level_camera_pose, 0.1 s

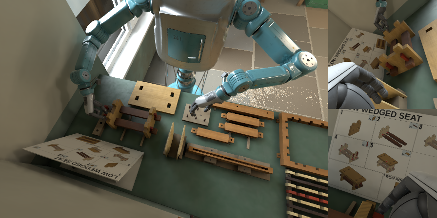R -350 737 333, 50 85 -14, -34 4 -94, 0, tips 15 35 124, 16 56 126, 6 45 63. L 136 667 311, -7 99 -12, 97 10 23, 43, tips 15 -18 124, 21 -75 125, 4 -75 125. Base. Camera 860, -4 90 44, 100 5 0
R412684333550585486466504406000t500500500i500500500m500500500 L534667328493599488597510523043t500500500i500500500m500500500 B500500500

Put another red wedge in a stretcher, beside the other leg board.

R413686333551585486467504406000t500507498i501493498 Li500501500m500501500
